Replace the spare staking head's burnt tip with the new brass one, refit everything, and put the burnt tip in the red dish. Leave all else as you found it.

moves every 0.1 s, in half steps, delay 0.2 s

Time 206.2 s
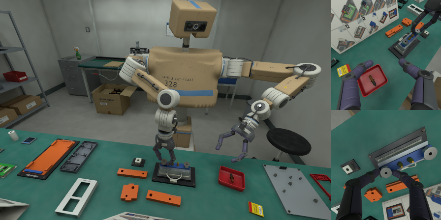C531 R504640368500600500592500460028t500478645i500522646e470547405 L570623364440570462437488577061t500538646i500462647e658551415

R497496503499378499500i500501500e504500501
R499498504499380499500e503506500
R497498503500380500500e506506500
R497498503500380500500t500499500e506506500
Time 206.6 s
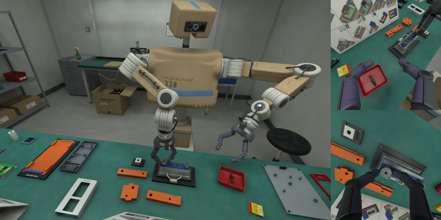C531 R504640368500600500588500547030t500477645i500523646e470545405 L570623364440570462437488577061t500538646i500462647e658552415

R499498504500378500500e506506500
R499498504500376500500e507500501
R497498503500380500500e507500501
R497498503499380499500e504500501
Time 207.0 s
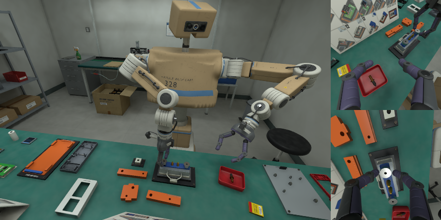C531 R504640368500600500518500598031t500476645i500523646e471545405 L570623364440570462437488577061t500538646i500462647e658551415

R497496503499380499500e503506500
R497496503500378500500e501506499
R497498503500380500500e506506500
R499498504500380500500e507500501
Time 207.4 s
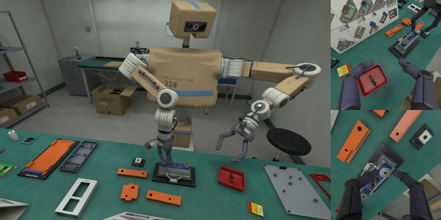C531 R504640368500600500434500575031t500476645i500523646e470545405 L570623364440570462437488577061t500538646i500462647e658551415

R500496503500380500500e506502500
R499498504500380500500e503500500
R497498503500378500500e503502500
R497498503500382500500
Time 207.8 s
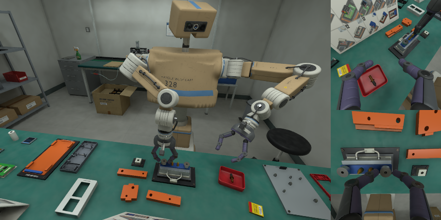C531 R504640368500600500400500495031t500476645i500523646e471545405 L570623364440570462437488577061t500538646i500462647e658551415

R497498503501388499500e509494502
R497496503500426497500
R497496503499474499500
hold
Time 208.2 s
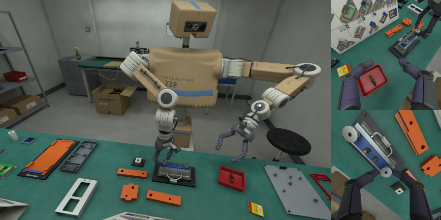C531 R504640368500600500430500429031t500476645i500523646e471544406 L570623364440570462437488577061t500538646i500462647e658552415

hold
R499500501t500504500i500496500
R499504501500500500500
Ri500496500
